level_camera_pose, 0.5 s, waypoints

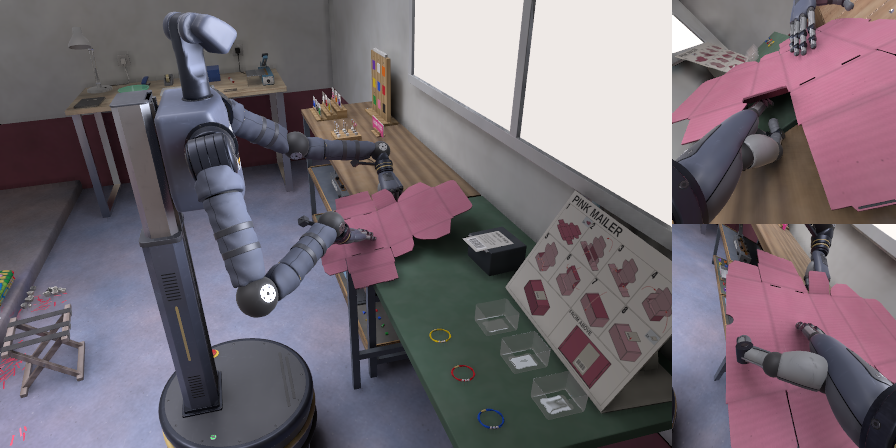R -11 840 1339, 2 99 11, 47 -11 88, 94, tips 93 42 86, 27 144 97, 6 158 95, -17 149 92, -40 124 84. L 136 839 1637, 4 98 -18, -20 19 96, 0, tips 27 -83 86, 26 -140 100, 6 -41 64, -9 -38 58, -21 -38 54. Base. Camera 1601, -3 47 88, 100 6 0
R497710585502599511547489588094t500500500i500500500m500500500r500500500l500500500 L534710659504598482480519596000t500500500i500500500m500500500r500500500l500500500 B500500500

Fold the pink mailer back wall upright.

R496713584492599506547498588079t500500499i500501499m493488515r496486515l501500500 L534709659504598481480519596000t499499502i505491489m499501500
